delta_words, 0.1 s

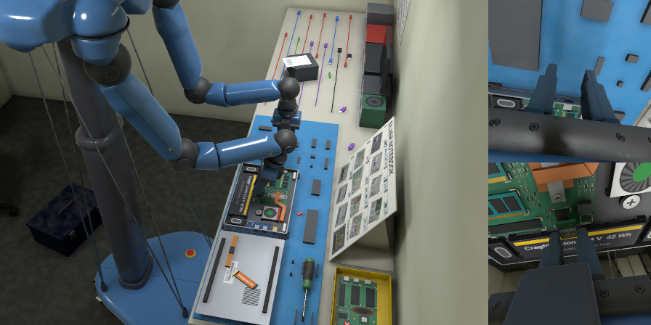R 34 1199 1202, -36 93 5, -16 -1 -99, 21. L 138 1169 1411, 0 100 0, 98 0 -20, 32. Base. Camera 1259, -1 67 74, 100 1 0

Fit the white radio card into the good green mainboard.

R down 10 away 6 cw 2 tipleft 1 close 3 L left 1 near 1 B500500500
